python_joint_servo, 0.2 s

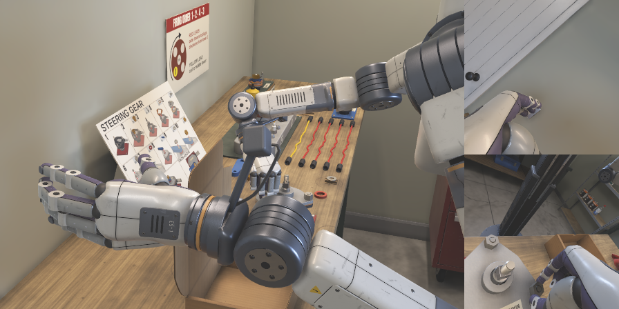R joints 50 26 -61 60 87 -98 -121, 504 -181 108, 0 0 -100, -85 53 0, 7, tips 15 31 124, 15 62 126, 6 43 74, -10 40 66, -21 39 60. L joints -33 18 49 136 54 -24 75, 400 467 458, 91 -40 3, -40 -91 -9, 96, tips 15 12 123, 21 -106 124, 4 -106 125, -13 -107 122, -28 -104 102. Torso joints 927. Base. Camera -19 886 725, 46 -79 -39, -86 -51 2
right.servo_j([0.873, 0.450, -1.070, 1.041, 1.520, -1.712, -2.103])
right.gripper.move(0.007)
right.move_thumb(0.015, 0.031, 0.124)
right.move_index(0.015, 0.062, 0.126)
right.move_middle(0.006, 0.043, 0.074)
right.move_ring(-0.010, 0.040, 0.066)
right.move_little(-0.021, 0.039, 0.060)
left.servo_j([-0.569, 0.320, 0.862, 2.365, 0.946, -0.417, 1.314])
left.gripper.move(0.096)
left.move_thumb(0.015, 0.012, 0.123)
left.move_index(0.021, -0.106, 0.124)
left.move_middle(0.004, -0.106, 0.125)
left.move_ring(-0.013, -0.107, 0.122)
left.move_little(-0.028, -0.104, 0.102)
torso.move(0.927)
base.move(0.000, 0.000, 0.000)

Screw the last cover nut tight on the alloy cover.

right.servo_j([0.810, 0.514, -1.000, 1.126, 1.550, -1.598, -1.881])
right.gripper.move(0.000)
right.move_thumb(0.015, 0.038, 0.122)
right.move_index(0.017, 0.052, 0.123)
right.move_middle(0.006, 0.043, 0.073)
right.move_ring(-0.010, 0.041, 0.066)
right.move_little(-0.022, 0.039, 0.059)
left.servo_j([-0.570, 0.318, 0.861, 2.367, 0.946, -0.416, 1.313])
